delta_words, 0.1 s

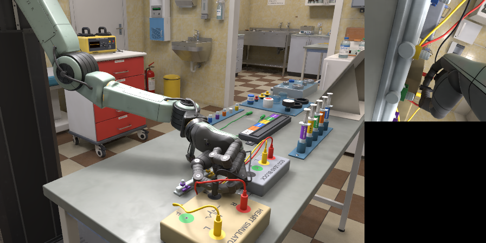R 67 314 501, -28 29 -92, 94 -12 -32, 0, tips 20 42 129, 26 66 131, 8 55 75, -13 51 67. Base. Camera 375, 0 33 94, 100 -1 0

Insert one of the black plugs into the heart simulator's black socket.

R down 1 tipaway 0t502507496i500494495m500499505r500499505 B500500500
